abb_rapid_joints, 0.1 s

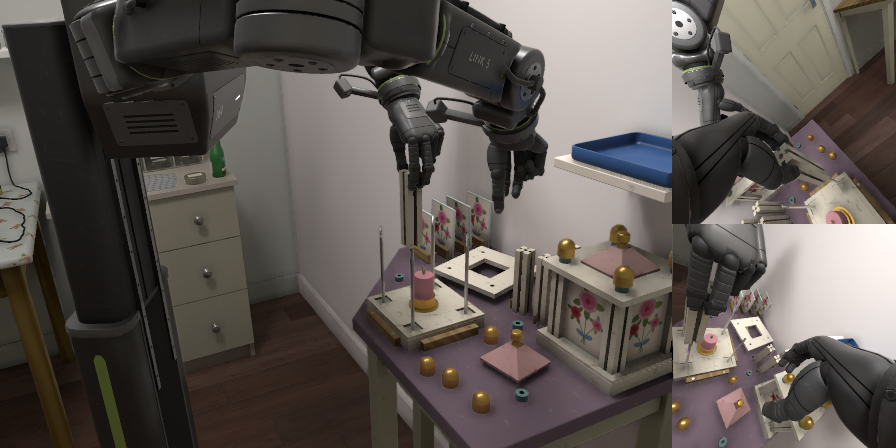R joints 103 48 -117 104 107 -36 -19, 516 -122 280, 0 0 -100, 43 90 0, 49, tips 12 8 104, 20 70 105, 5 70 105, -8 33 55, -18 32 50. L joints 91 30 -100 124 62 -51 39, 395 -41 283, 0 0 -100, -44 90 0, 18, tips 13 -24 104, 20 -55 105, 5 -54 105, -8 -35 47, -18 -35 43. Torso joints 848. Base. Camera 352 -877 555, -8 92 -37, 100 6 -6
T_ROB_R: MoveAbsJ [103.2,47.6,-116.6,103.7,106.7,-35.9,-18.8], vmax, fine, tool0;
T_ROB_R: g_MoveTo 48.9;
T_ROB_R: Set_thumb [12.5,8.4,104.4];
T_ROB_R: Set_index [20.2,70.0,105.2];
T_ROB_R: Set_middle [5.1,69.8,105.1];
T_ROB_R: Set_ring [-8.4,33.2,54.9];
T_ROB_R: Set_little [-17.9,32.3,49.6];
T_ROB_L: MoveAbsJ [90.8,30.5,-100.2,123.8,62.3,-50.5,39.5], vmax, fine, tool0;
T_ROB_L: g_MoveTo 17.9;
T_ROB_L: Set_thumb [12.9,-23.8,104.1];
T_ROB_L: Set_index [19.5,-54.5,105.3];
T_ROB_L: Set_middle [4.9,-54.2,104.7];
T_ROB_L: Set_ring [-8.1,-35.3,47.3];
T_ROB_L: Set_little [-18.2,-34.7,43.0];
Set_torso [848.1];
Set_base [0.0,0.0,0.0];

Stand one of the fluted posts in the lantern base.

T_ROB_R: Set_thumb [12.5,8.3,104.4];
T_ROB_R: Set_index [20.2,69.5,105.2];
T_ROB_R: Set_middle [5.1,70.0,105.1];
T_ROB_R: Set_ring [-8.4,33.2,54.7];
T_ROB_R: Set_little [-17.9,32.4,49.3];
T_ROB_L: MoveAbsJ [90.0,30.8,-100.7,123.2,62.4,-49.0,37.7], vmax, fine, tool0;
T_ROB_L: g_MoveTo 3.5;
T_ROB_L: Set_thumb [14.7,-45.9,95.7];
T_ROB_L: Set_index [18.0,-41.9,101.3];
T_ROB_L: Set_middle [4.4,-43.9,100.6];
T_ROB_L: Set_ring [-8.2,-35.0,47.5];
T_ROB_L: Set_little [-17.8,-34.3,43.2];
Set_base [0.1,0.1,0.0];
